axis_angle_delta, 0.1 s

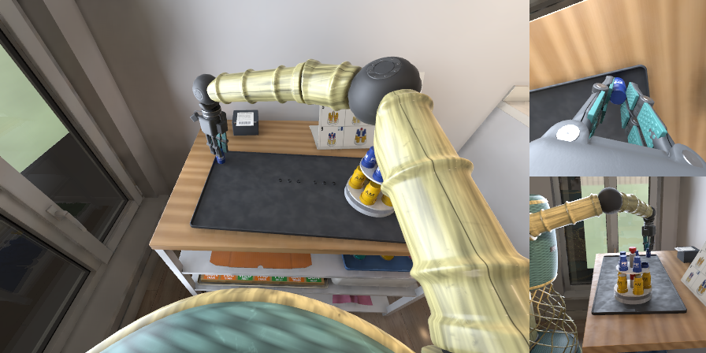R 692 376 870, 1 1 -100, 95 -31 1, 23. Camera 128 23 1371, 67 20 -71, 29 -96 0

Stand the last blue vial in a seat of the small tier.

position: 0.0 -0.5 0.5; rotation: 0.01 0.02 -1.00 0.5; gripper: 1.4
